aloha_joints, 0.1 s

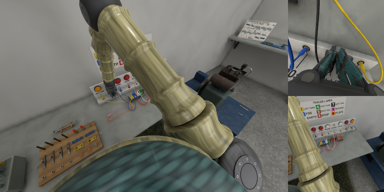R joints 124 -14 7 99 -4 -4 11, 808 -35 57, 34 5 -94, -14 99 0, 11. Torso joints 701. Base. Head -26 49. Camera 118 -34 747, 59 -29 -75, -44 -90 0
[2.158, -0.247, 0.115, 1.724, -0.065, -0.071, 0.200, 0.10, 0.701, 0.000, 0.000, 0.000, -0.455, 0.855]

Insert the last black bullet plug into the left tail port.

[2.141, -0.243, 0.115, 1.707, -0.067, -0.095, 0.197, 0.00, 0.700, 0.000, 0.000, 0.000, -0.452, 0.855]
